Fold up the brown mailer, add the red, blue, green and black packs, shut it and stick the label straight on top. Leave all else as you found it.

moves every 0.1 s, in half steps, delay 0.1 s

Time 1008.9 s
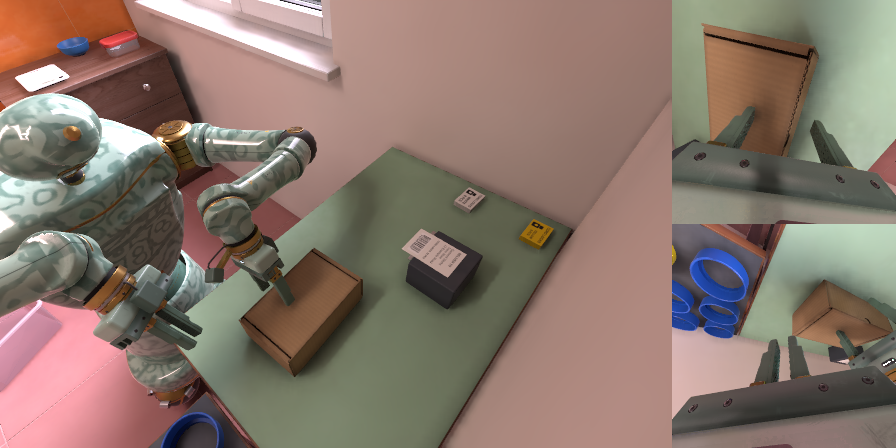C549 R435634305559579481505520598014e350585266 L463660339527594478427535558078e471625418

R489494498e498502499
R498500499499502502500
hold
hold
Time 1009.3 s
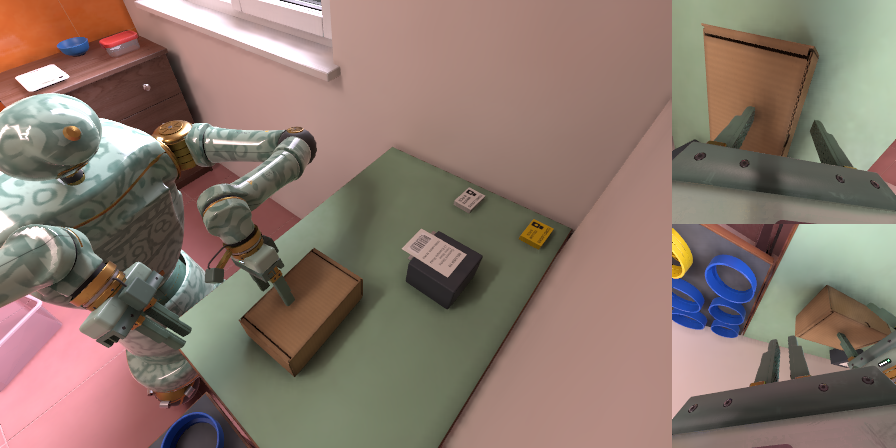C549 R434633305557579480506521598014e350585266 L463660339527594478427535559078e471625418

L501474498
L509448496497502498497
L538436481487508487500
L572442464474514477497
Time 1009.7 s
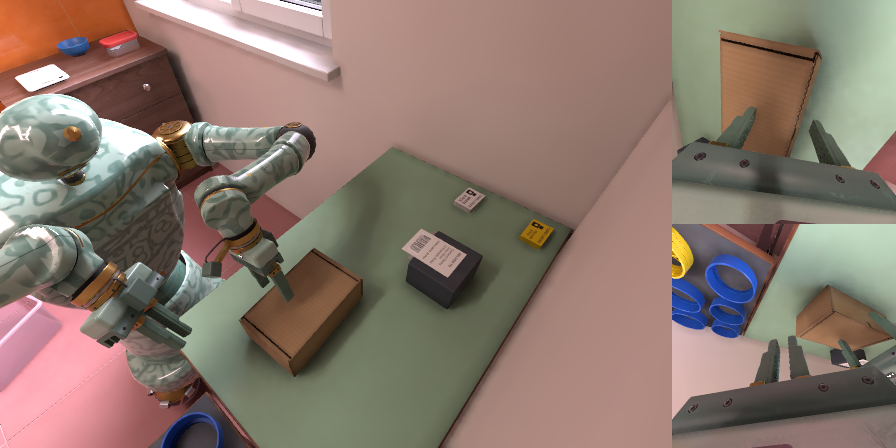C549 R434633305557579480506521598014e350585266 L466651337530592474429539559075e471622418

L600460449464518471500
L614474442458520465497
L620480440456522461500
L618478444454522460497
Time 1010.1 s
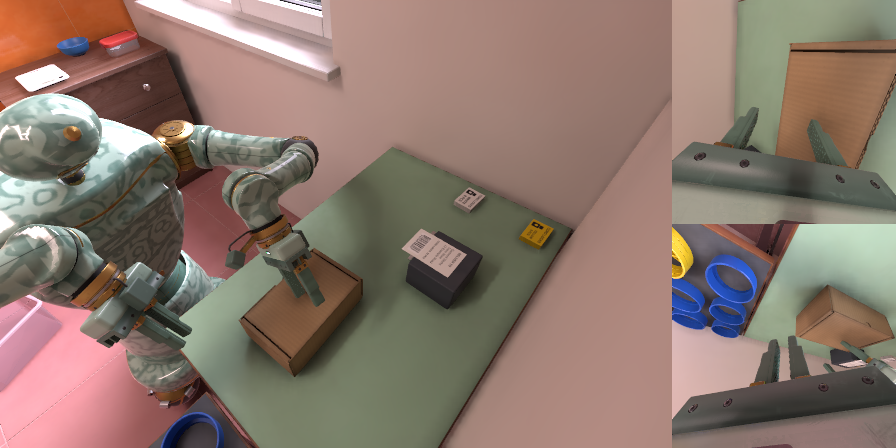C549 R434633305557579480506521598014e350585266 L488645326542573446450568553069e471637420

L611478447456520461500
L602480450458518465497
L579484460467516470500
L556488474476510478497
